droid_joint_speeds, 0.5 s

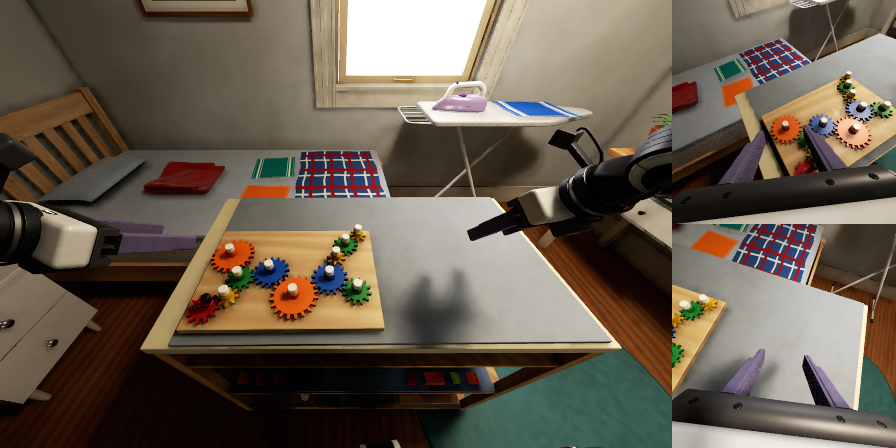R joints 117 88 -109 126 -101 72 34, 451 -370 155, 48 4 -87, 10 -100 0, 69. L joints 114 87 -105 134 -100 54 25, 462 260 197, 62 -32 -72, -46 -89 0, 70. Torso joints 318. Base. Camera 152 -9 491, 73 -8 -68, -10 -99 0

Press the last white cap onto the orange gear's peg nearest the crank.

done
